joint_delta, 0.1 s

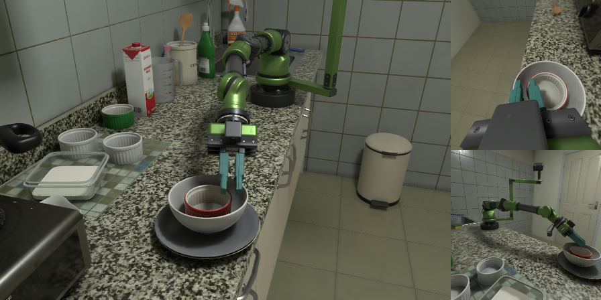R joints -19 83 64 29 -72 35 -12, 648 446 99, 57 57 -59, 72 -69 4, 17. Camera 1073 879 476, -62 -65 -45, -73 69 0

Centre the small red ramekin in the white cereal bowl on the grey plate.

R535454519570450522550540
